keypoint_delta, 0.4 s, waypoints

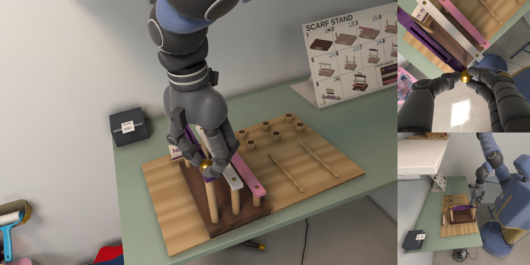R -36 371 380, 2 100 5, 86 1 -51, 12, tips 0 -17 175, 15 17 176, -15 16 177. Base. Camera 607, -8 62 78, 99 12 0

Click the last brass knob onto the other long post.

R500515502511500493491500505t500530484i500476490m500475489 B500500500
